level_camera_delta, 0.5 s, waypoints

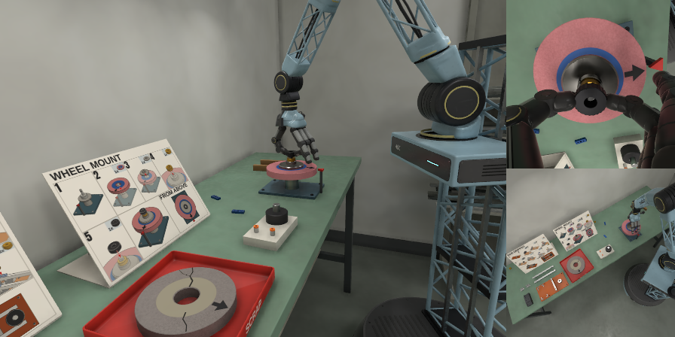R 133 290 1201, 1 100 0, 74 -1 -67, 35, tips 0 -31 157, 30 95 176, 0 28 160, -30 100 175. Camera 439, -2 27 96, 100 6 0

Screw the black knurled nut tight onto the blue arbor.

R500501499501520499485t500516493i500500500m500474488r500500500
